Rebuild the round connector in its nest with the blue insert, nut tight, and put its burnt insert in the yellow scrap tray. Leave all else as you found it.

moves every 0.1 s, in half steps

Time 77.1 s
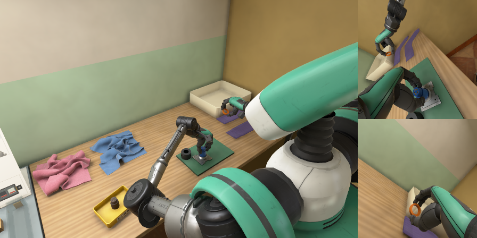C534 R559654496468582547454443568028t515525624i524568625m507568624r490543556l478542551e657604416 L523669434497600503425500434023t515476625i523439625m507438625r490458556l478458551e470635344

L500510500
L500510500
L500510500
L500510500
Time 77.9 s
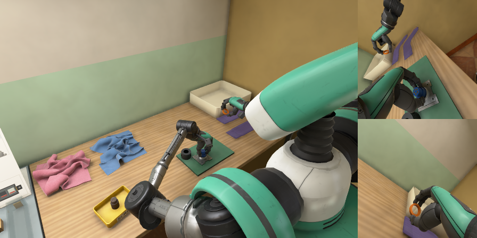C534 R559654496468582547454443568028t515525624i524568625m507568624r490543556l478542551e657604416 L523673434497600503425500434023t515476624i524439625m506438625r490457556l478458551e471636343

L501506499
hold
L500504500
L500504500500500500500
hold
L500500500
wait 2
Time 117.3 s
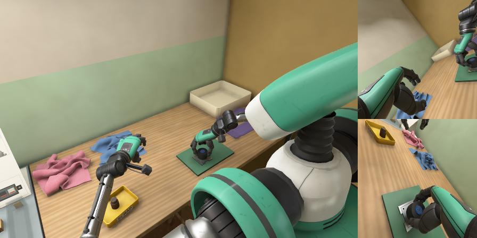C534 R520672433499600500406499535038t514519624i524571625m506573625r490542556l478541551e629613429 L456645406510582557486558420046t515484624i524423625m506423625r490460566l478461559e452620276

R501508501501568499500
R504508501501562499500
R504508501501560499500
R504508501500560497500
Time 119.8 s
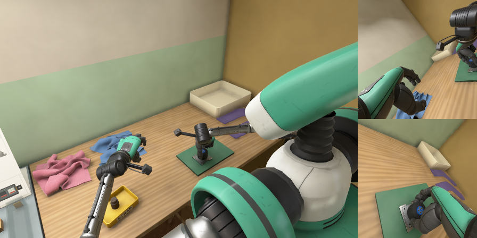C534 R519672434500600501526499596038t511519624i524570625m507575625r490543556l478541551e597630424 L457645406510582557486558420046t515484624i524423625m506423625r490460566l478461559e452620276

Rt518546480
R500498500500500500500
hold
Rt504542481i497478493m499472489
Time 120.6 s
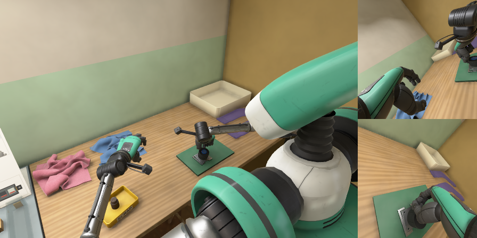C534 R520671436499600502527498596000t530558612i521555622m505562623r490543556l478541551e597629425 L457645406510582557486558419046t515484624i524423625m506423625r490460566l478461559e452620276

Rm500479491
R500510483497500500500t494505497i499487496m499482492r500500501
R502510482497504500500t493487505i501501501m497496497r500500503l500499501
R502510482497506500500t489460511i502522505m499517502r500498508l501498505
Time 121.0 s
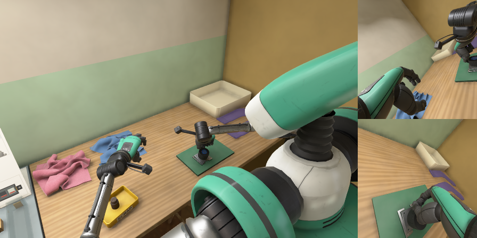C534 R520671436498600502529499596000t528555613i519556624m507562624r490543558l478541551e597629425 L457645406510582557486557419046t515484624i524423625m506423625r490460566l478461559e452620276

Rt488450510i502532504m500523502r500498505l501498508
Rt487447508i502528502m499525501r500499503
R506508494t488460500i502515499m499518500r500500502
R503496500t495485499i502505499m499507500l500500502
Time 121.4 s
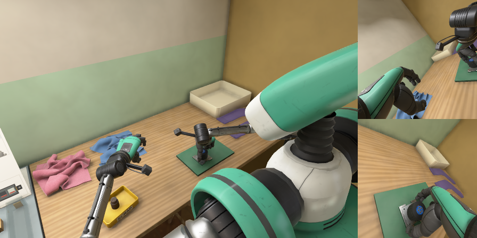C534 R520672434499600501530500595076t515498622i522588627m506589625r490541563l479539559e597630424 L456645406510582557486558420046t515484624i524423625m506423625r490460566l478461559e452620276

R500486500t500502500m500500501r500500502e497484508
R500470500t502509501i501500499m500498500r500500502e496464516
R501452501t502507501e496444524
R507440510504496499500t500504502i501499499r500499501e504430527
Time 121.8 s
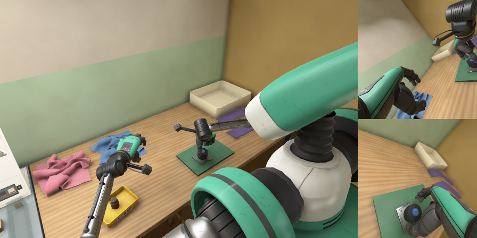C534 R520665434499600501530499596068t516505623i523588626m506587625r490541565l479539560e596624427 L456645406510582557486558420046t515484624i524423625m506423625r490460566l478461559e452620276

R520442531513488499500t499502501r500499501e524434527
R532448553521480499500e551446523
R546458570528472500500e576460518
R552464578533466502500e595464511
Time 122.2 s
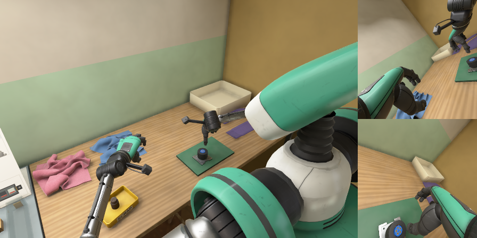C534 R527655446498598517514483598066t515506624i524587626m506587625r490540566l479539560e605613432 L456645406510582557486558420046t515484624i524423625m506423625r490460566l478461559e452620276

R555470581535464502500e605468504
R553470582535464502500
R553470582535464499500
R552470581534466500500
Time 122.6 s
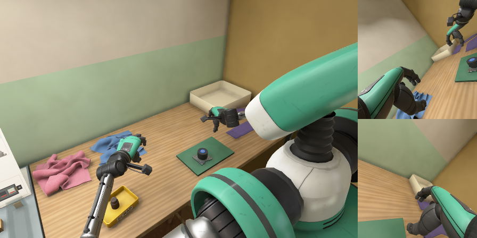C534 R537649464491591540490459591066t515506624i524587626m506587625r490540566l479539560e627607431 L456645406510582557486558420046t515484624i524423625m506423625r490460566l478461559e452620276

R549474572533470502500
R541480561527474502500
R529484547521480502500
R521490533513486502500
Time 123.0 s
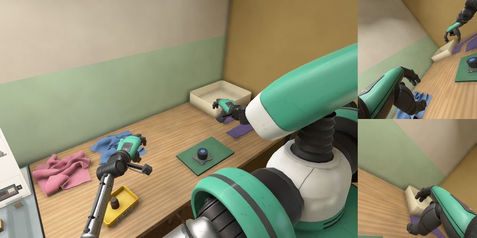C534 R544644476482583553476444579066t515506624i524587626m506587625r490540566l479539560e643605425 L457645406510582557486558420046t515484624i524423625m506423625r490460566l478461559e452620276

R510496516
R504498504
hold
hold
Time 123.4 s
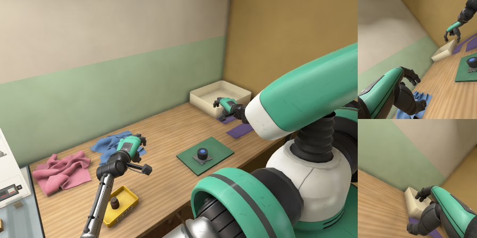C534 R545644477481582554475443578066t515506624i524587626m506587625r490540566l479539560e645605424 L457645406510582557486558420046t515484624i524423625m506423625r490460566l478461559e452620276

hold
hold
hold
hold
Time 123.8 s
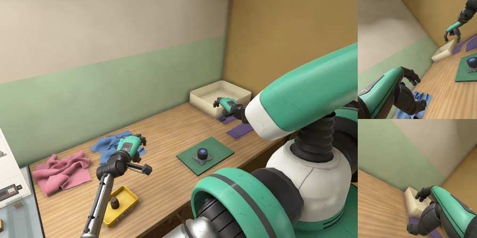C534 R545644477481582554475443578066t515506624i524587626m506587625r490540566l479539560e645605424 L457645406510582557486558420046t515484624i524423625m506423625r490460566l478461559e452620276

hold
hold
hold
hold
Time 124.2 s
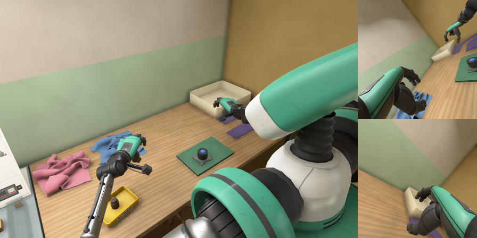C534 R545644477481582554475443578066t515506624i524587626m506587625r490540566l479539560e645605424 L457645406510582557486558420046t515484624i524423625m506423625r490460566l478461559e452620276

done
